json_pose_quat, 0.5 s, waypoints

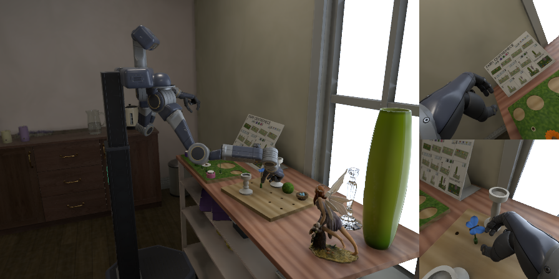R 543 -371 71, -13 49 -86, 97 26 0, 28, tips 15 25 124, 24 68 125, 6 68 125, -10 40 66, -21 39 60. L 402 300 334, 34 -4 -94, -93 11 -34, 28, tips 15 -26 124, 23 -68 125, 6 -69 125, -10 -41 66, -21 -39 59. Base. Camera -207 -1559 638, 35 90 -25, 93 -36 -2
{"right": {"position": [0.543, -0.371, 0.071], "rotation": [0.209, -0.587, -0.765, -0.162], "gripper": 0.028, "thumb": [0.015, 0.025, 0.124], "index": [0.024, 0.068, 0.125], "middle": [0.006, 0.068, 0.125], "ring": [-0.010, 0.040, 0.066], "little": [-0.021, 0.039, 0.060]}, "left": {"position": [0.402, 0.300, 0.334], "rotation": [0.115, -0.653, 0.738, -0.129], "gripper": 0.028, "thumb": [0.015, -0.026, 0.124], "index": [0.023, -0.068, 0.125], "middle": [0.006, -0.069, 0.125], "ring": [-0.010, -0.041, 0.066], "little": [-0.021, -0.039, 0.059]}, "base": [0.000, 0.000, 0.000]}

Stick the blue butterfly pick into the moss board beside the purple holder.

{"right": {"position": [0.534, -0.339, 0.038], "rotation": [0.219, -0.548, -0.793, -0.151], "gripper": 0.029, "thumb": [0.015, 0.024, 0.124], "middle": [0.006, 0.069, 0.125], "ring": [-0.010, 0.041, 0.066], "little": [-0.021, 0.039, 0.059]}, "left": {"thumb": [0.015, -0.025, 0.124], "ring": [-0.010, -0.041, 0.065]}}
